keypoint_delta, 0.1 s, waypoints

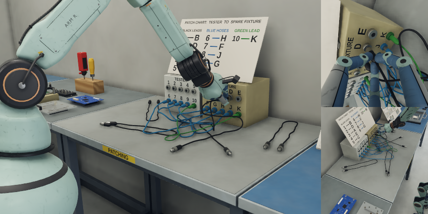R 215 299 1203, 50 58 65, -51 80 -32, 6, tips 0 -13 146, 8 5 143, -10 6 143. Base. Camera 415, -1 26 97, 100 4 0

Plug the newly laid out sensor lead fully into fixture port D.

R510502510498504499502496501t500498500i482490486m517489488 B501500500
